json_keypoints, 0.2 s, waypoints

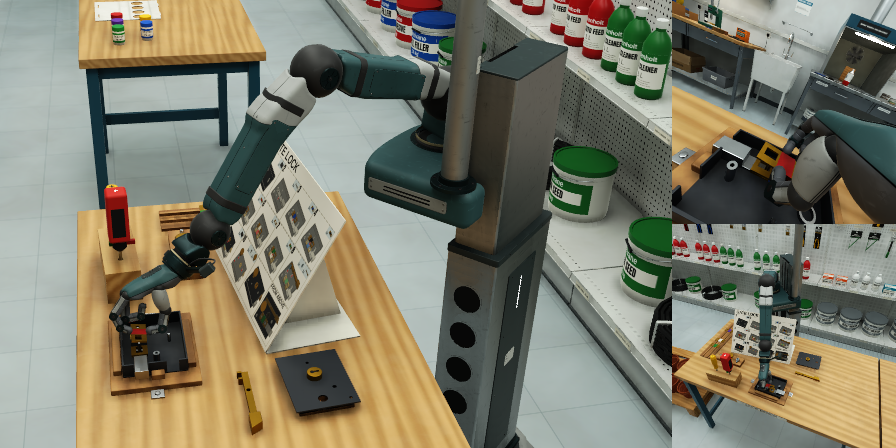R 298 682 43, -16 38 -91, 69 70 17, 13, tips 18 27 106, 17 65 109, 6 45 65. Base. Camera -788 1656 1080, 49 -73 -48, -82 -57 3
{"arm": {"points": [317.4, 636.5, 152.3, 286.9, 670.4, 40.1, 309.5, 693.4, 45.7], "thumb": [17.7, 27.4, 106.2], "index": [17.3, 65.5, 108.6], "middle": [6.1, 44.7, 64.8]}, "base": [0.0, 0.0, 0.000]}

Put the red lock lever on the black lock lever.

{"arm": {"points": [316.7, 637.2, 151.0, 290.7, 675.6, 39.8, 304.5, 689.7, 43.2], "thumb": [17.0, 29.0, 104.8], "index": [18.1, 60.0, 106.2], "middle": [6.1, 44.7, 64.7]}}
